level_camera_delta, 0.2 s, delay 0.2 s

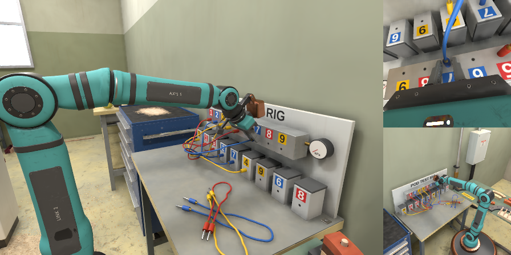R 239 283 800, 58 77 27, -42 0 91, 24. Camera 479, -1 28 96, 100 2 0

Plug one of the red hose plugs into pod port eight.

R495490493500500500503
